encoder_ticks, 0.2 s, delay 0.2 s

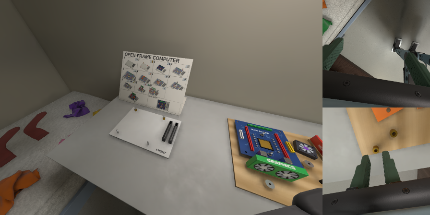R joints 124 134 -87 79 88 -94 -115, 19 -781 67, 0 1 -100, 87 -50 0, 22. L joints 128 94 -86 124 -85 98 -150, 358 460 103, -1 0 -100, 0 -100 0, 110. Torso joints 330. Base. Camera 222 -15 438, 74 -13 -66, -17 -99 0
3462,3571,1054,2943,3052,980,735,22,3506,3122,1066,3458,1085,3168,340,110,330,0,0,2048

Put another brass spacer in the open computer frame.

3472,3572,1030,2938,3045,1002,731,22,3506,3122,1066,3458,1085,3168,340,110,330,0,0,2048
